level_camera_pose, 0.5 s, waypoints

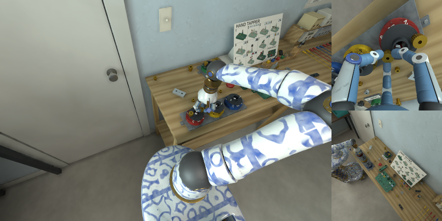R 194 595 428, 1 100 1, -78 0 62, 18, tips 0 -15 145, 16 9 145, -15 10 145. Base. Head -22 55. Camera 676, 0 82 57, 100 0 0
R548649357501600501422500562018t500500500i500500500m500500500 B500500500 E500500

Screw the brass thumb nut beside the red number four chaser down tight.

R548649356501600501522499598004t500512493i483490490m518488489
